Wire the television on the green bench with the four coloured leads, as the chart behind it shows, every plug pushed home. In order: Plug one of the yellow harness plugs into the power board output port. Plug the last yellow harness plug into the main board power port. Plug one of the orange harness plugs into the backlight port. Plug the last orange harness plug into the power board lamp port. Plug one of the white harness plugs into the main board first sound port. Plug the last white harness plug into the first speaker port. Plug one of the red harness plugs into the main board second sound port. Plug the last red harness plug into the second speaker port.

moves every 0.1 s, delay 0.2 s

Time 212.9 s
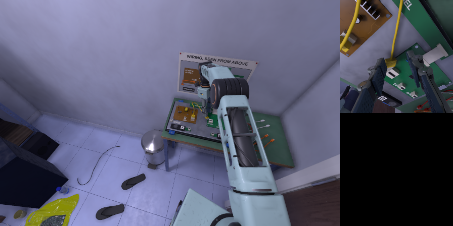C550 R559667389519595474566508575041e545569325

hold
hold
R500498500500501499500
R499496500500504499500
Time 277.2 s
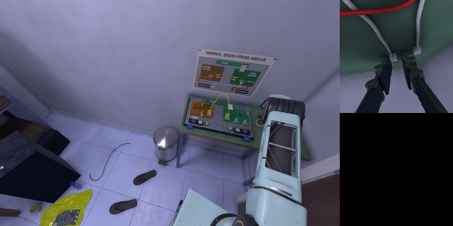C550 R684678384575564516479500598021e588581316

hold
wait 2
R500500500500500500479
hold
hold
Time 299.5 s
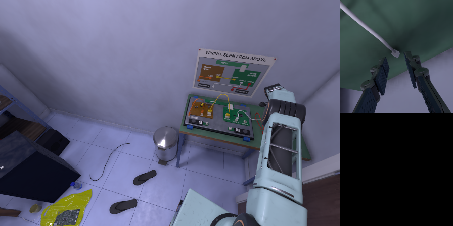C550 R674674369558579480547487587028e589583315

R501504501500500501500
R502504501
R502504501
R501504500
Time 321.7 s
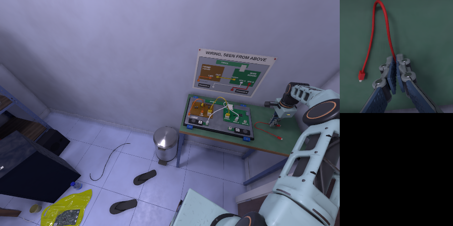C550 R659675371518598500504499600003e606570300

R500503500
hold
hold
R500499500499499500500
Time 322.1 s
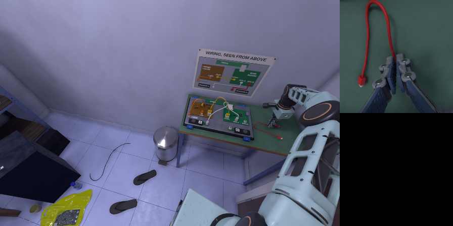C550 R659677371517598500504499600003e606573301

hold
R500500500500500500500
hold
hold
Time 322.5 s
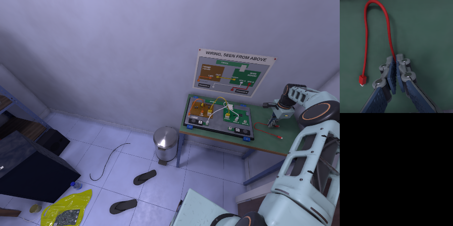C550 R659677371517598500503500600003e606573301

hold
hold
hold
hold
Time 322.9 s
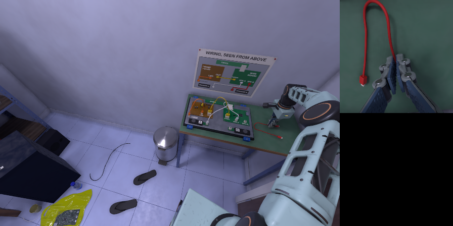C550 R659677371518598500503500600003e606573301

hold
R500500500500500500531
hold
hold
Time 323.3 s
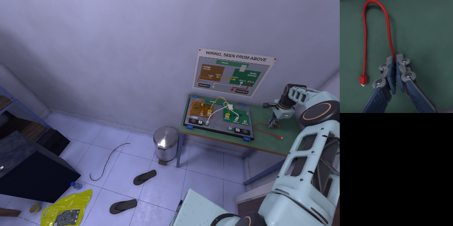C550 R659677371518598500503500600003e606573301

hold
hold
hold
hold
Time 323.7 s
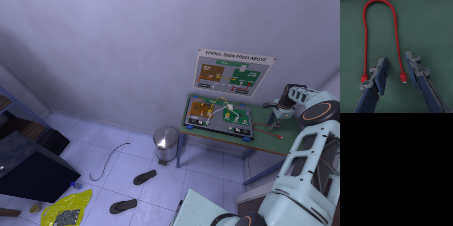C550 R659677371518598500503500600034e606573301

R500497500499501500500
R500493500499502498500
R500489499498504495500
R499487496496506493500
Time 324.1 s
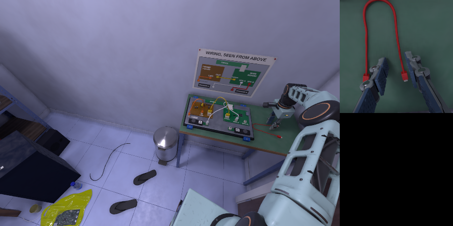C550 R659676371518598499505500600034e606573301

R499488492494509489500
R501490488493512485500
R502493484492514481500
R503498481492515479500
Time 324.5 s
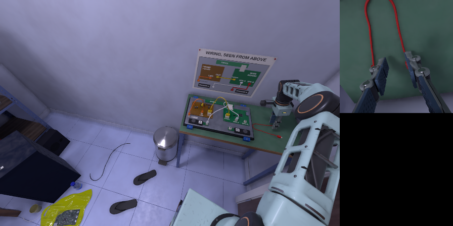C550 R659671369531595490516505599034e601567304

R503502480493514478500
R503504479494513478500
R502506482495511481500
R500507485496508484500
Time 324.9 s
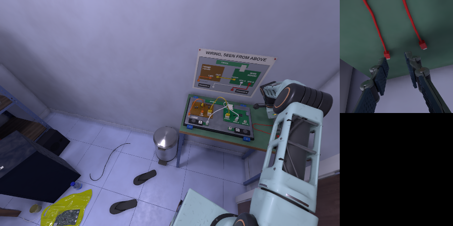C550 R660670361555579473538506592034e589567313

R499507490498505489500
R499505493499503494500
hold
hold
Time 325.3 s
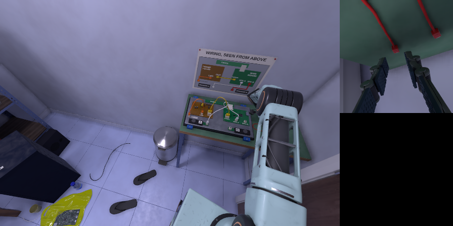C550 R660672355567565463549500587034e580574319

hold
R500502500500499500487
R501504500
R502504500500499500500
R503504500500498500500
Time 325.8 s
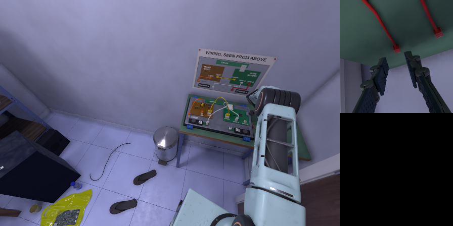C550 R660673355567564463549500587033e580574319

R503504500
R503504501500499500500
R503504500500499500500
R502504500
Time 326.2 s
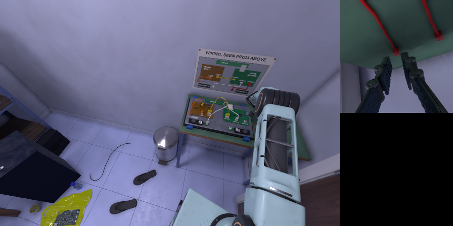C550 R661675355568564464547500588021e580575319

R502503499
R502503500
R502503500
R501504499
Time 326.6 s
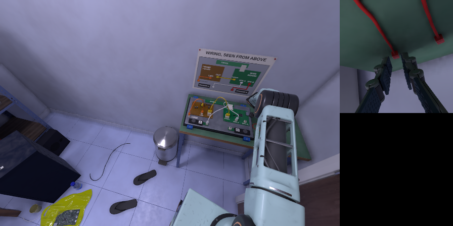C550 R662676355568564465546500589021e581577319

R501504499
R502504499
R502504500
R500500500
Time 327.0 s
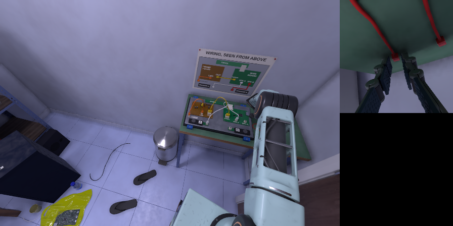C550 R663678355568564465546500589021e581578319

hold
hold
hold
hold
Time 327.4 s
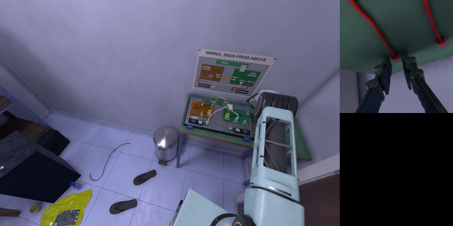C550 R663678355568564465546500589021e581579319

hold
R500500500500500500479
hold
hold
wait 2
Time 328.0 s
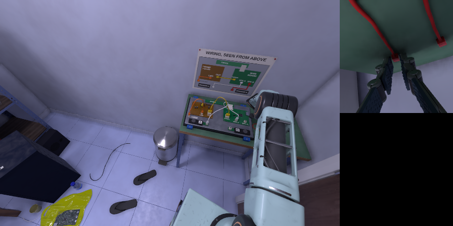C550 R663678355568564465546500589011e581578319

hold
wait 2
R500498500
R500496500501500500500
R500491500503501500500
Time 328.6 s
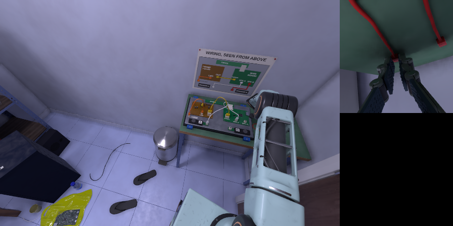C550 R663678355568564465546500589011e581578319

R499487500505502500500
R498481500508504499500
R497478500511505499500
R496472500514507499500
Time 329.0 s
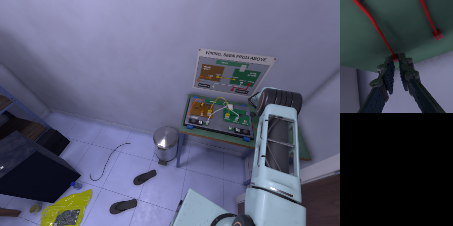C550 R663674355568566467547496588011e581573318

R496468500517508499500
R495465500520510500500
R494463500522511500500
R494462500523512501500
